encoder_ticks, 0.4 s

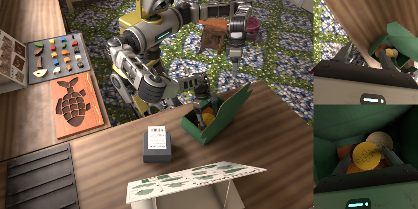R joints 96 19 -115 108 57 -72 105, 468 -50 43, 50 -5 -87, -9 -100 1, 89. L joints 100 42 -82 112 -92 97 -88, 442 147 220, 27 2 -96, 37 -92 8, 76. Torso joints 283. Base. Camera 703 -662 867, -44 46 -77, 72 70 0
3140,2266,744,3279,2695,1229,3240,89,3190,2521,1118,3321,1001,3151,1049,76,283,0,0,2048

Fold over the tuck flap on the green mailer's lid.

3222,2318,791,3330,2789,1202,3183,89,3282,2314,1163,3134,1052,3210,1251,76,282,0,0,2048
